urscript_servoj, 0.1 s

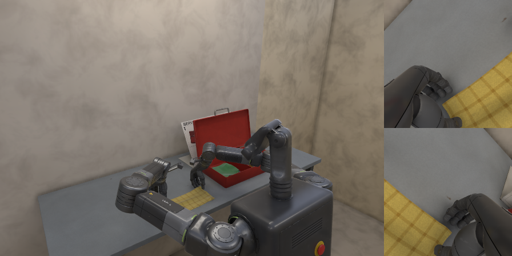R joints 89 25 -77 77 66 -80 44, 609 -98 23, -25 -1 -97, 96 13 -25, 43, tips 15 17 124, 22 74 126, 4 76 126, -13 77 122, -29 76 110. L joints 109 27 -109 79 87 -61 49, 607 119 23, -25 0 -97, -96 10 25, 45, tips 15 -16 125, 21 -76 126, 4 -76 126, -13 -78 123, -28 -79 109. Torso joints 208. Base. Camera -371 593 782, 78 -52 -34, -56 -83 -1
servoj([1.5552, 0.4371, -1.3430, 1.3427, 1.1500, -1.3925, 0.7621]) # right
rq_move(140) # right
set_thumb([0.015, 0.017, 0.124]) # right
set_index([0.022, 0.074, 0.126]) # right
set_middle([0.004, 0.076, 0.126]) # right
set_ring([-0.013, 0.077, 0.122]) # right
set_little([-0.029, 0.076, 0.110]) # right
servoj([1.8954, 0.4733, -1.9034, 1.3740, 1.5114, -1.0716, 0.8533]) # left
rq_move(137) # left
set_thumb([0.015, -0.016, 0.125]) # left
set_index([0.021, -0.076, 0.126]) # left
set_middle([0.004, -0.076, 0.126]) # left
set_ring([-0.013, -0.078, 0.123]) # left
set_little([-0.028, -0.079, 0.109]) # left
set_torso([0.208])
set_base([0.000, 0.000, 0.0000])

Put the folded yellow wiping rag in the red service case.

servoj([1.5581, 0.4226, -1.3408, 1.3098, 1.1521, -1.3874, 0.7435]) # right
rq_move(126) # right
set_thumb([0.015, 0.015, 0.124]) # right
set_index([0.021, 0.079, 0.125]) # right
set_middle([0.004, 0.078, 0.125]) # right
set_ring([-0.013, 0.079, 0.121]) # right
set_little([-0.028, 0.081, 0.109]) # right
servoj([1.8898, 0.4620, -1.8964, 1.3419, 1.5209, -1.0741, 0.8306]) # left
rq_move(125) # left
set_thumb([0.015, -0.015, 0.124]) # left
set_index([0.021, -0.079, 0.126]) # left
set_middle([0.004, -0.079, 0.126]) # left
set_ring([-0.013, -0.079, 0.122]) # left
set_little([-0.028, -0.080, 0.109]) # left
set_base([0.000, 0.000, 0.0002])
